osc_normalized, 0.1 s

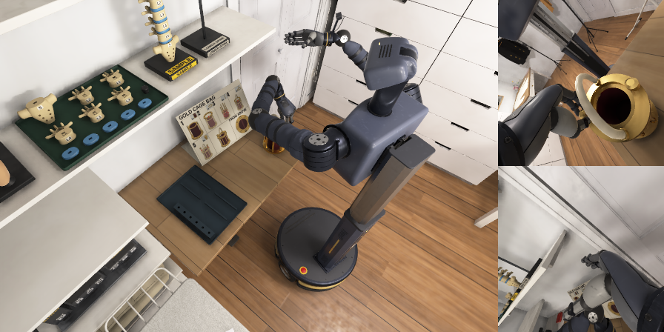R 600 -123 1340, 1 100 -4, 100 -1 -9, 96, tips 15 -12 123, 21 106 124, 4 106 125, -13 107 122, -28 104 102. L 481 -18 981, 0 -18 -98, 100 3 0, 10, tips 19 -35 123, 25 -62 125, 5 -60 125, -10 -43 56, -22 -42 51. Base. Camera -257 742 2058, 47 -33 -82, -57 -82 0

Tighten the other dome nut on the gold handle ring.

[0.000, 0.000, 0.000, 0.000, 0.000, 0.000, -1.00, 0.000, 0.000, 0.000, 0.000, 0.000, 0.000, 0.000, 0.000, 0.000, 0.000, 0.000, 0.000, 0.000, 0.000, 0.000, 0.000, 0.003, 0.000, 0.000, 0.000, -0.072, 1.00, 0.000, 0.000, 0.000, -0.001, -0.005, 0.010, 0.000, 0.000, 0.000, 0.000, 0.000, 0.000, 0.000, 0.000, 0.000, 0.000, 0.000, 0.000]
